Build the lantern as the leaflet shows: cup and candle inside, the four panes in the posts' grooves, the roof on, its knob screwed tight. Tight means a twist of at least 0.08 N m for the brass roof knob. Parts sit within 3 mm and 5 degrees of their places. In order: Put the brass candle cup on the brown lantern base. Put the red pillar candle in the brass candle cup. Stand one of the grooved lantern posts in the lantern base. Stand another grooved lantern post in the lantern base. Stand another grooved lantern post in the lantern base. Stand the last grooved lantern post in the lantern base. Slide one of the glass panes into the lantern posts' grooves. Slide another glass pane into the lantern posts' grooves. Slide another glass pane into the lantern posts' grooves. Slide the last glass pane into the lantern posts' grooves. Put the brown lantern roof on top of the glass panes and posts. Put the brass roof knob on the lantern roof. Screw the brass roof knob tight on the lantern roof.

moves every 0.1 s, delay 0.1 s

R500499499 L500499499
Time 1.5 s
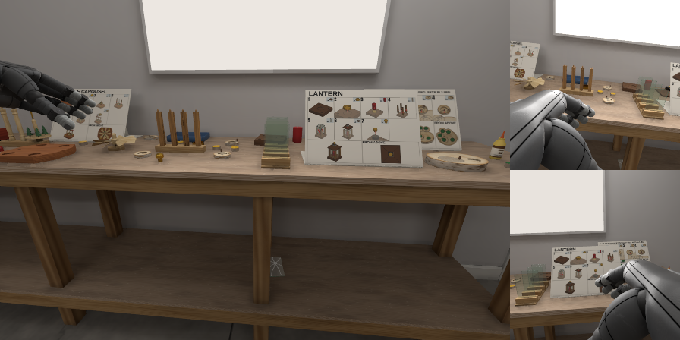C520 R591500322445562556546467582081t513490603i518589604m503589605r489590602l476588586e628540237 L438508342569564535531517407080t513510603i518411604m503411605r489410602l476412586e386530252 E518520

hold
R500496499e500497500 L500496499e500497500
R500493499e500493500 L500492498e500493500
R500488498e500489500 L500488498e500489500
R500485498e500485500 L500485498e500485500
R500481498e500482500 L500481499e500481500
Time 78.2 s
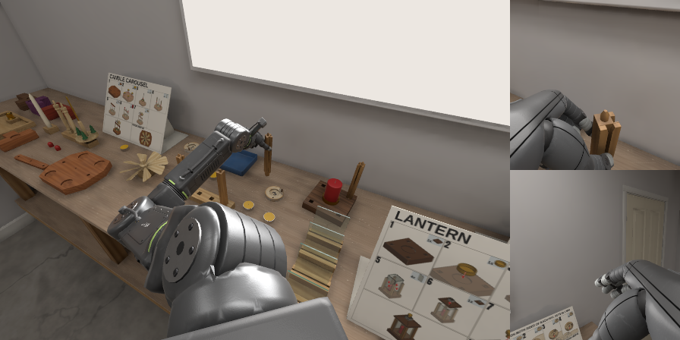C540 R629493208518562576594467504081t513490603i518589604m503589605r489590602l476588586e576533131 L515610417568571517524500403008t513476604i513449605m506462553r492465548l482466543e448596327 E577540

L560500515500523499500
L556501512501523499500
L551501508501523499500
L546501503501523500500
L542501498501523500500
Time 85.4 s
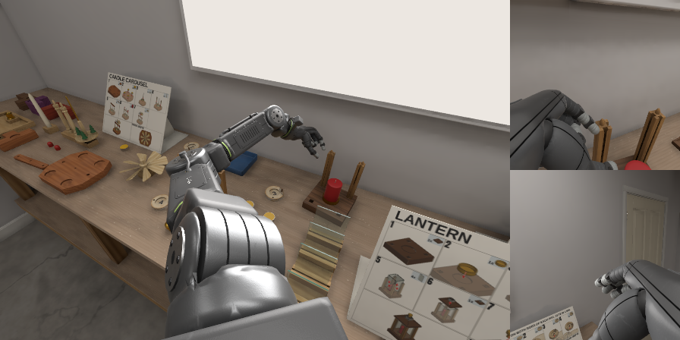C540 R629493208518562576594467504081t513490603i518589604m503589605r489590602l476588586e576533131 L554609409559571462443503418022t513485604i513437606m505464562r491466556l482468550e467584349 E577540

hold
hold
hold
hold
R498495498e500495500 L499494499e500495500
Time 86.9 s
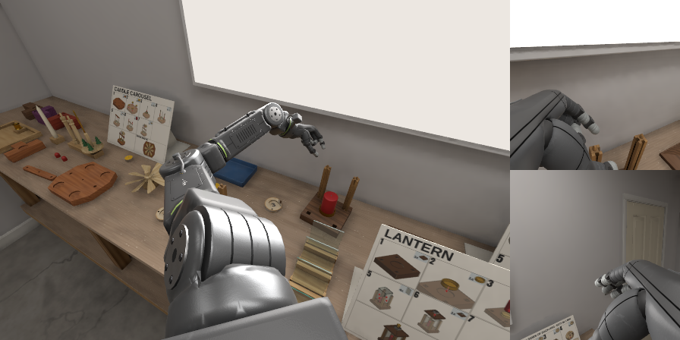C540 R629493208518562576594467504081t513490603i518589604m503589605r489590602l476588586e576533131 L553609408559571461442503418022t513485604i513437606m505464562r491466556l482468550e467584348 E576540

hold
hold
hold
B499501504
R499499498 B495505517
B489510535
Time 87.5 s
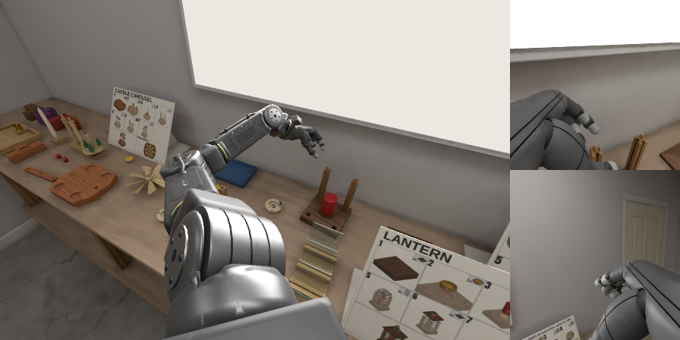C540 R628494208518562576594467504081t513490603i518589604m503589605r489590602l476588586e576533133 L553609408558571461442503418022t513485604i513437606m505464562r491466556l482468550e464585349 E576540

B484513549
B481515555
B482515553
B486512542
B492507525
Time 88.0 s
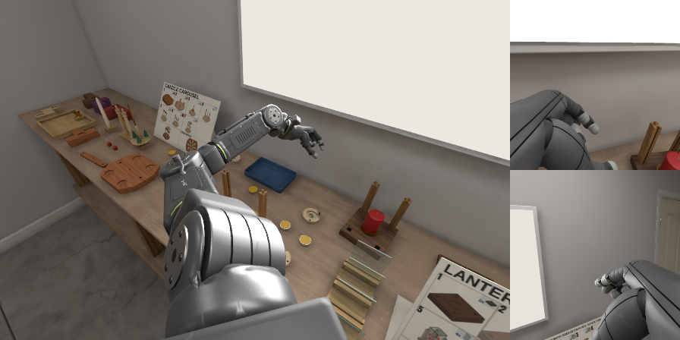C540 R628493208519562576594466504081t513490603i518589604m503589605r489590602l476588586e578533131 L553609408559571461442503418022t513485604i513437606m505464562r491466556l482468550e466585347 E577540

hold
hold
hold
L499500500
hold
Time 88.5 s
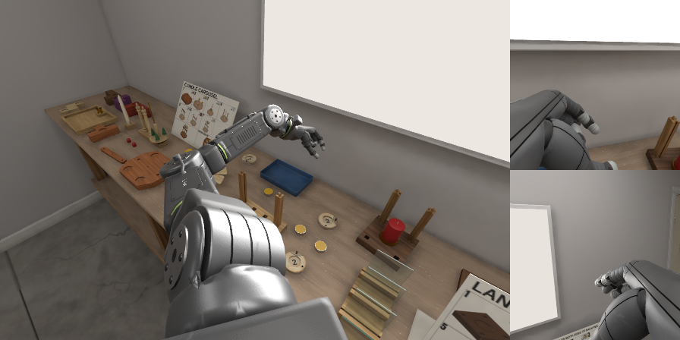C540 R629494208518562576594467504081t513490603i518589604m503589605r489590602l476588586e575533132 L553609408558571461442503418022t513485604i513437606m505464562r491466556l482468550e466585349 E576540

hold
hold
hold
hold
hold
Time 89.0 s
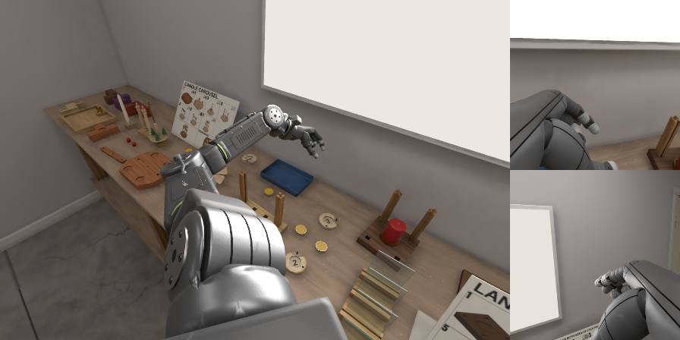C540 R629493208518562576594467504081t513490603i518589604m503589605r489590602l476588586e576533131 L553609408559571461442503418022t513485604i513437606m505464562r491466556l482468550e467585348 E577540

hold
hold
L489509505499501498500t500501500i500499499
L480520509497502497500
L468532509496503496500i500499500
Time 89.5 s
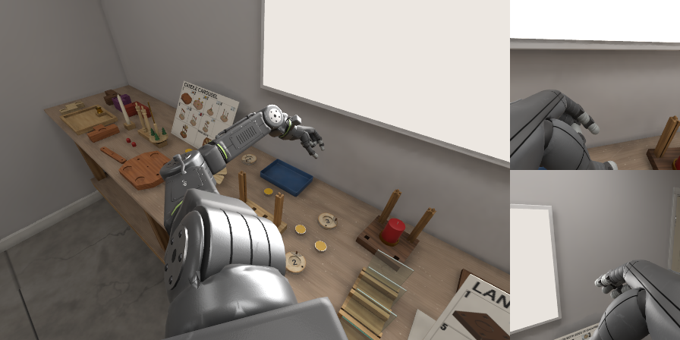C540 R629493208518562576594467504081t513490603i518589604m503589605r489590602l476588586e576533131 L551611409559570460442503419022t513485604i513436605m505464562r491466556l482468550e468586348 E577540

L461537503495503496500
L455539491495503496500
L453536479496502496500
L453532469497502497500e472521470
L453528466497502497500e470517468
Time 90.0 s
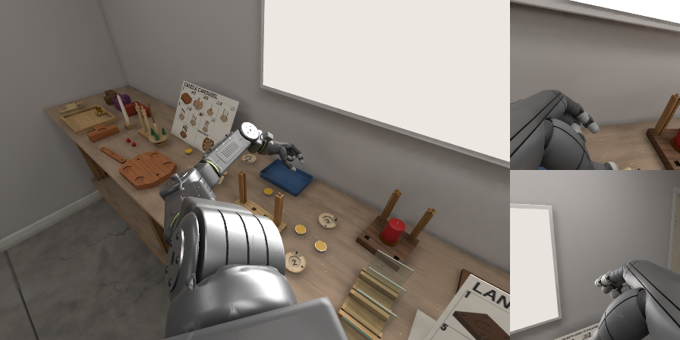C540 R629493208518562576594467504081t513490603i518589604m503589605r489590602l476588586e576533131 L533627406562563453439501421023t513486604i513435605m505464562r491466556l482468550e462596339 E576540

L449521470497503497500
R500500498 L448516478496503497500
L463514482
L482515484497502498500
L496511488
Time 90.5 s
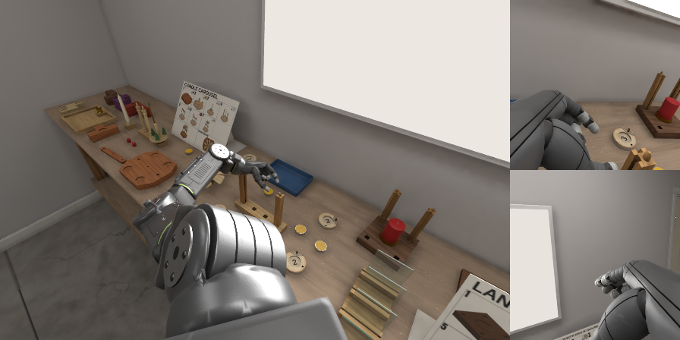C540 R629493208518562576594467504081t513490603i518589604m503589605r489590602l476588586e577533131 L514636395563558449437500423023t513486604i513435605m505464562r491466556l482468550e455601329 E577540

hold
hold
hold
hold
L504504494
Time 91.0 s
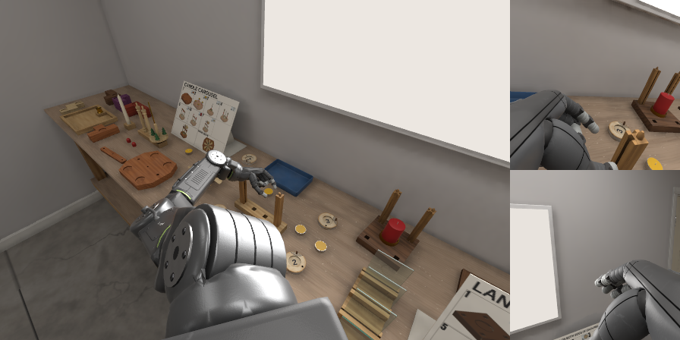C540 R629493208518562576594467504081t513490603i518589604m503589605r489590602l476588586e576533131 L514638393563557447436500423023t513486604i513435605m505464562r491466556l482468550e455602328 E576540

L509509489
L513513485
L514513485
L513512486
L512510488
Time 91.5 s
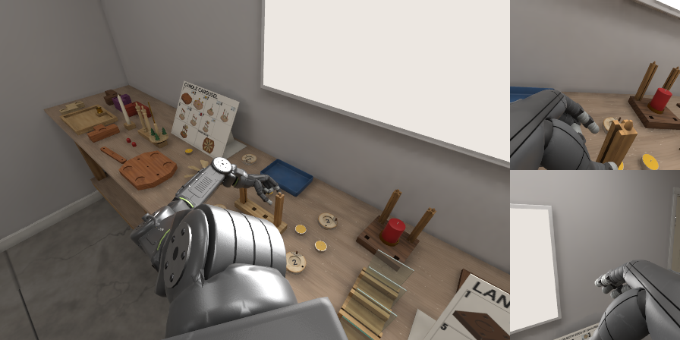C540 R629493208518562576594467504081t513490603i518589604m503589605r489590602l476588586e576533131 L520643388563557447436500423023t513486604i513435605m505464562r491466556l482468550e455605325 E577540

L507507492
hold
hold
Lt500497500i500503500
Lt500495500i500505500
Li500505500
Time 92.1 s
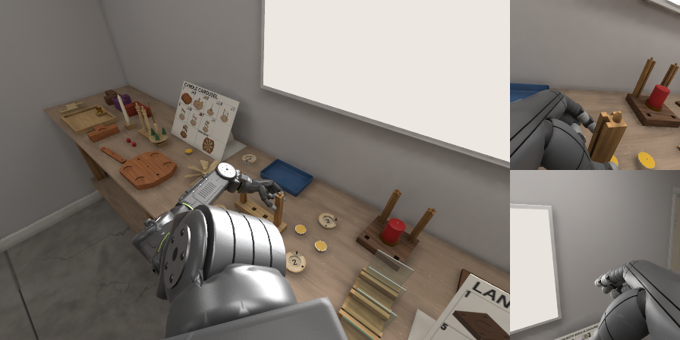C540 R629493208518562576594467504081t513490603i518589604m503589605r489590602l476588586e576533131 L522645386563557447436500423023t513485604i513436605m505464562r491466556l482468550e456607323 E577540

Lt500496500i500505500
Lt500497500i500505500
Lt500497500i500505500
Lt500497500i500505500
Lt500497500i500505500
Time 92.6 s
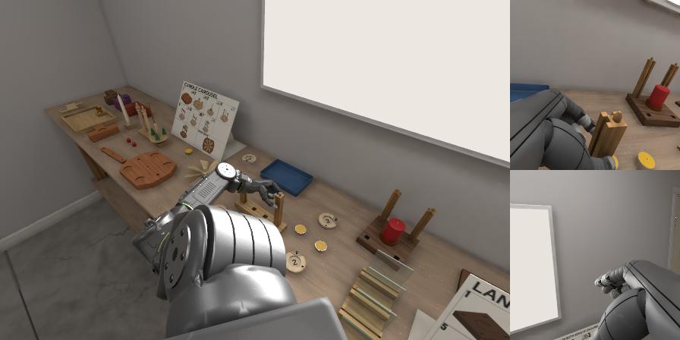C540 R629493208518562576594467504081t513490603i518589604m503589605r489590602l476588586e576533131 L522645386563557447436500423012t513479604i513444606m505464562r491466556l482468550e456607323 E577540

Lt499496500i500506500
Li500506500
Lt500498500i500504499
Lt501493498i501507497m500500499r500500498l500499499
Lt501489497i502510496m500500497l501500498
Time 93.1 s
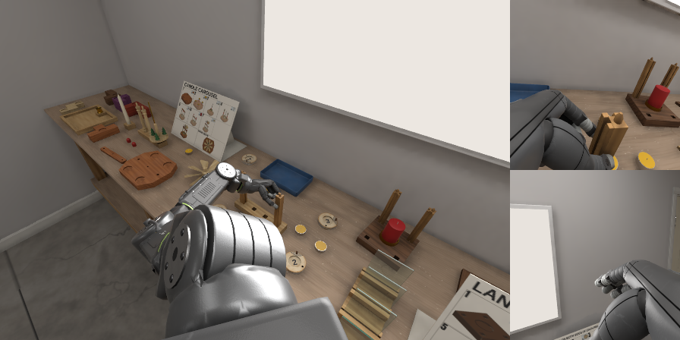C540 R629493208518562576594467504081t513490603i518589604m503589605r489590602l476588586e576533131 L522645386563557447436500423009t513478605i513448606m505464562r491466556l482468550e456607323 E577540

Lr500500497
Lt501488497i502511497m500500497l501500498
Lt501489497m500500497r500500498l500500498
Lr500500498l500500498
hold
